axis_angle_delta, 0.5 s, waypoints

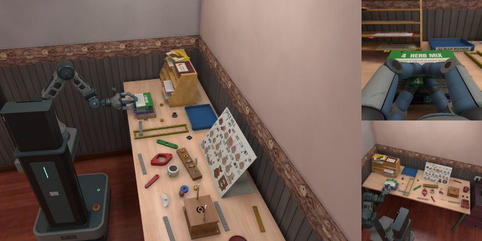R 281 -486 89, 8 -100 -3, -70 -3 -71, 6, tips 0 -11 157, 12 0 157, 0 13 157, -13 0 157. Base. Camera -1381 -583 1184, 79 -10 -61, -12 -99 1

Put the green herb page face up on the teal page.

position: -0.1 0.0 -0.2; rotation: 0.48 -0.88 -0.08 0.1; gripper: 0.0; thumb: -0.1 2.7 -1.9; index: -3.8 -0.2 -3.3; middle: -0.3 -3.9 -3.2; ring: 4.2 -0.2 -3.5
base: 0.0 0.0 0.0
